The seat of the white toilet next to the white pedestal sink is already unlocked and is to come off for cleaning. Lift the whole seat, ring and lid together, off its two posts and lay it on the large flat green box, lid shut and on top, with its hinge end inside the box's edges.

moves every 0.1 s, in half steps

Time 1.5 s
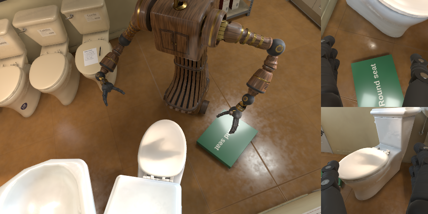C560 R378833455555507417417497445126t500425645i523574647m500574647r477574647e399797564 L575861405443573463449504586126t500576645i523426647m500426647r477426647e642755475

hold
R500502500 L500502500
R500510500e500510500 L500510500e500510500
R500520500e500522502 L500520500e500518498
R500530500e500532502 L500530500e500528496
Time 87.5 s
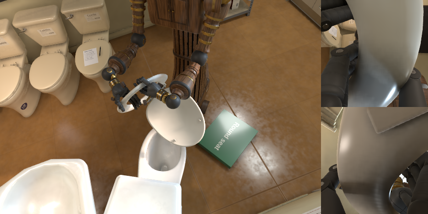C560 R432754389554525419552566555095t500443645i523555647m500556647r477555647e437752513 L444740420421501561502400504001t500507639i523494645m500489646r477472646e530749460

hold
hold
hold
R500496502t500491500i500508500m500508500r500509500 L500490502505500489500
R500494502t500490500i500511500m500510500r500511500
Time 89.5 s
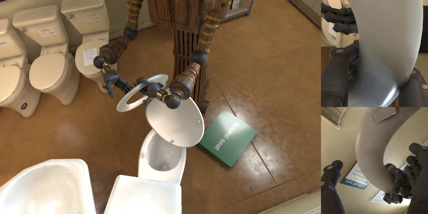C560 R419748407554525420550567554115t500432645i523566647m500565647r477566647e422753531 L444740420421501561501400504001t500507639i523494645m500489646r477472646e530748460

R467478561486494519500 L502490502501500492500
R461480558483492524500 L502488504499500494500
R452486553481492526500 L502488504498500496500
R443496544481494528500 L502488504496500496500
R435506537481494528500 L502488502496500496500
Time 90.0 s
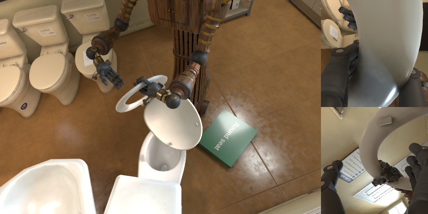C560 R405745423553525419528585544115t500432645i523566647m500565647r477566647e406746548 L444740420421501561505400508001t500507639i523494645m500489646r477472646e530749460

R434514533479492528500 L502486502494500497500
R434524529479494528500 L502486502492502497500
R433532527481494528500 L502486502492502499500
R433538525481494526500 L502486502492500499500
R437542521481494524500 L502488502492500499500
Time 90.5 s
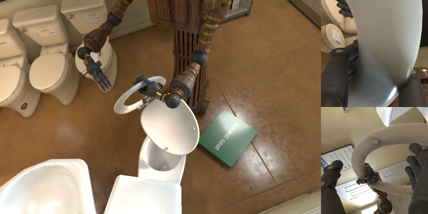C560 R386752430552523418502596528115t500432645i523566647m500565647r477566647e397740554 L444738420421501561511402516001t500507639i523493645m500489646r477472646e530748460

R442542516483494522500 L502486504492500501500
R450538510488496521500 L502486504490500501500
R463530508490498515500 L502486502490500501500
R481516506 L502486502492500501500
R498502504498500502500 L502488502492500499500
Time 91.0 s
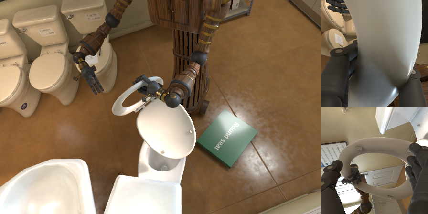C560 R374762432552522417486598517115t500432645i523566647m500565647r477566647e395739549 L444737420421501561517404523000t500507639i523493646m500489646r477473646e530748460

R504496504500500502500 L504488504490502499500
L504488504492502499500
L502488504494500499500
L502490504494500499500
hold
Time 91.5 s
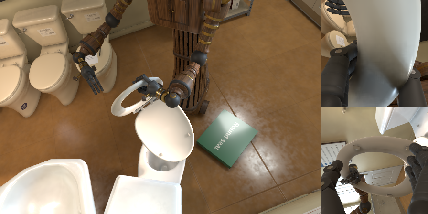C560 R374762432552522417486597517115t500432645i523566647m500565647r477566647e395739549 L444737420421501561520406527000t500507639i523492646m500489646r477474646e530748460

L502490502494500497500
hold
hold
L506490503494498497500
L510490501494496497500
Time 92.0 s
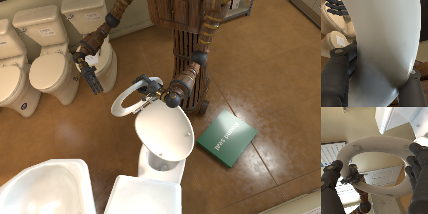C560 R374762432552522417486597517115t500432645i523566647m500565647r477566647e395739549 L444737420421501561520406527000t500507639i523492646m500489646r477474646e530748460

L512490499494494497500
L512488497496494498500
L515488496496492498500
L517488496494490497500
L521490494494488497500
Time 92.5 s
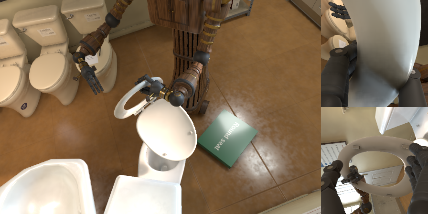C560 R374762432552522417486597517115t500432645i523566647m500565647r477566647e395739549 L447736418416501555518406529000t500507639i523492646m500489646r477474646e534750462

L523488495496488498500
L525488495496486498500
L527486493496486498500
L529484493496484498500
L531484491494482497500
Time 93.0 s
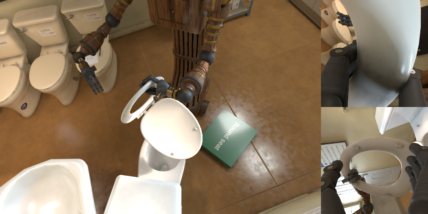C560 R374762432552522417486597517115t500432645i523566647m500565647r477566647e395739549 L454735414410501543514406531000t500507639i523492646m500489645r477474646e543754465

L533486492496480498500
L533486492496480498500
L535486492496478498500
L537484490496476496500
L539486490496476496500
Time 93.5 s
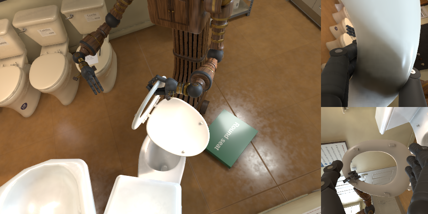C560 R374762432552522417486597517115t500432645i523566647m500565647r477566647e395739549 L463734410403501523507406534000t500507639i523492646m500489645r477475646e557756471

L542486489496474498500
L543486491496472498500
L545486491496472498500
L547486491496470498500
L547488493498468498500
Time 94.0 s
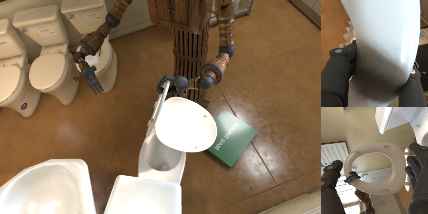C560 R374762432552522417486597517115t500432645i523566647m500565647r477566647e395739549 L475733405400500497498406535000t500507639i523492646m500489645r477475646e575756479

L549490494498468496500
L549490496498468496500
L551492496498468498500
L553496496498468498500
L555498498496468498500
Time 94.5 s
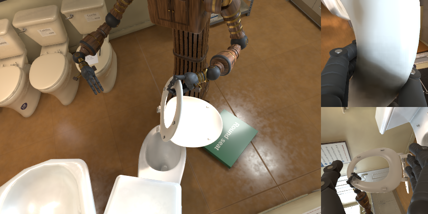C560 R374762432552522417486597517115t500432645i523566647m500565647r477566647e395739549 L489734402406500467489406532000t500507639i523491646m500489645r477475646e594751490

L556502500496468496500
L560506503498468496500
L564510505498468496500
L568518508498470496500
L565522509498472496500
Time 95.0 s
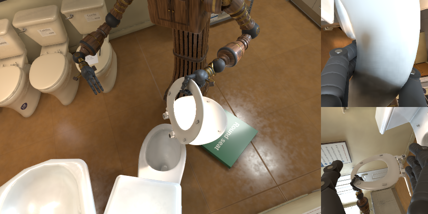C560 R374762432552522417486597517115t500432645i523566647m500565647r477566647e395739549 L506738401420500440479406528000t500506639i523491646m500489645r477475646e610741501

L547518509500480498500
L527510509498490498500
L517510508498494496500
L515510506498494498500
L517514506500492498500
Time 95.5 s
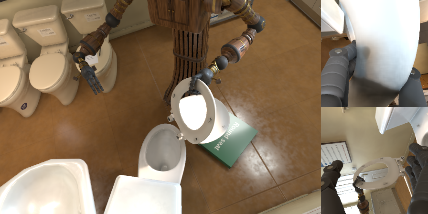C560 R374762432552522417486597517115t500432645i523566647m500565647r477566647e395739549 L514741402427500432476406526000t500506639i523491646m500489645r477475646e616736505

L519516508500494496500
L519516510500494496500
L519518510502494496500
L523522511504494496500
L541532515504488496500
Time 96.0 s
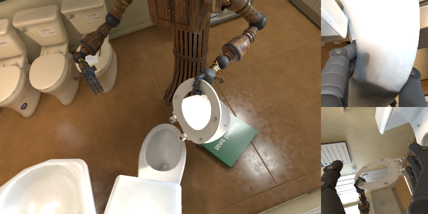C560 R374762432552522417486597517115t500432645i523566647m500565647r477566647e395739549 L520744402432500427475406524000t500506639i523491646m500489645r477475646e618733507

L562544521502482496500
L568550526502482496500
L562548525502484496500
L554540522502486496500
L548536522500488496500
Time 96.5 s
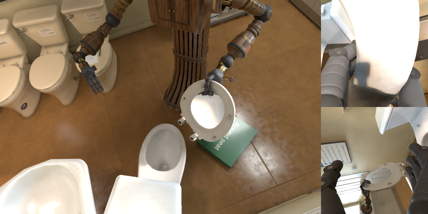C560 R374762432552522417485597517115t500432645i523566647m500565647r477566647e395739549 L535755407442500418472406519000t500506639i523491646m500490645r477476646e624725514

L544530519500490496500
L540526519502490498500
L536520518502492498500
L532520518502492498500
L528516515502494498500
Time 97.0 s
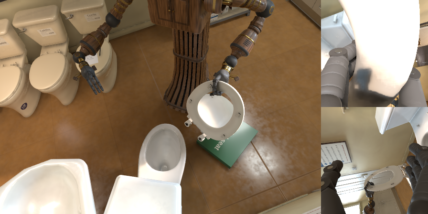C560 R374762432552522417485597517115t500432645i523566647m500565647r477566647e395739549 L548765411450500414470406517000t500506638i523491646m500490645r477476646e625721518

L526514515502494498500
L520510514
L517508512504496496500
L515504510
L511502509502498498500
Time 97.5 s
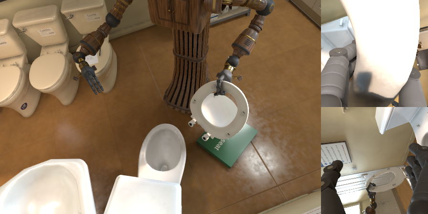C560 R374762432552522417485597517115t500432645i523566647m500565647r477566647e395739549 L554769414453500412470406516000t500506638i523491646m500490645r477475646e626719520

L505500507504498498500
hold
hold
hold
L500492504
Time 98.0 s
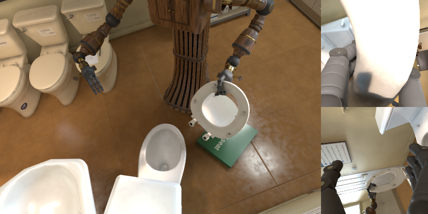C560 R374762432552522417485597517115t500432645i523566647m500565647r477566647e395739549 L555770415453501412470406515000t500506638i523491646m500490645r477475646e626719521

L501494506
L507500507
L513504510504498498500
L515506512
L519508514504496496500
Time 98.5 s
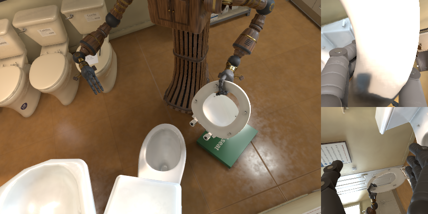C560 R374762432552522417485597517115t500432645i523566647m500565647r477566647e395739549 L558772416454501411470406515000t500506638i523491646m500490645r477475646e626719521

L522510517
L526514517504496496500
L530516520
L534516522502496498500
L535518524502494498500
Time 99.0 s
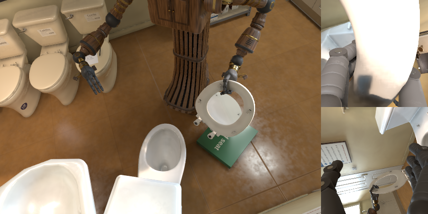C560 R374762432552522417485597517115t500432645i523566647m500565647r477566647e395739549 L566778420457501410469406514000t500506638i523491646m500490645r477475646e626717523

L539520527504494496500
L543522529504494496500
L547524533504494498500
L550526536504494498500
L554526538504494496500
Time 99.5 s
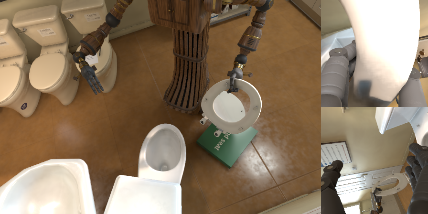C560 R374762432552522417485597517115t500432645i523566647m500565647r477566647e395739549 L577785427461501408469406512000t500506638i523491646m500490645r477476646e625716526

L558526543504494496500
L561526547502494498500
L563524549502494498500
L565520552
L564518556504496496500
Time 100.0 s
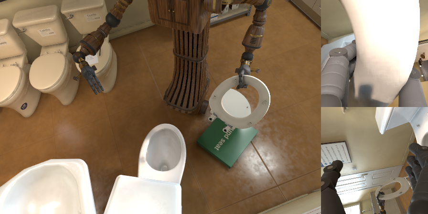C560 R374762432552522417485597517115t500432645i523566647m500565647r477566647e395739549 L596796441466501406468406511000t500506638i523491646m500490645r477476646e624716529

L564516558504494498500
L564512558504494498500
L562506557504494496500
L560502559504494498500
L556498559502494498500
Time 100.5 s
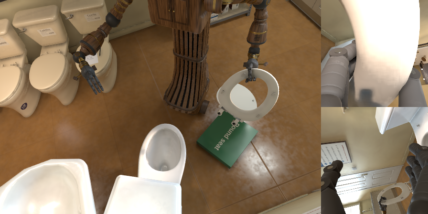C560 R374762433552522417485597517115t500432645i523566647m500565647r477566647e395739549 L614801457471502404467406508000t500506638i523491646m500490645r477475646e622716532

L552494556
L548492552504496498500
L545490549504496498500
L541488547502496498500
L537488543502496498500
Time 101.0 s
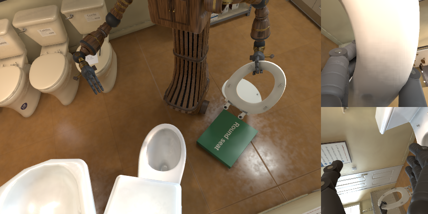C560 R374762433552522417485597517115t500432645i523566647m500565647r477566647e395739549 L627801471474501403467406508000t500506638i523491646m500490645r477476646e621717533

L534488538504496498500
L532486536504496498500
L528486535
L525488531504496498500
L521488527
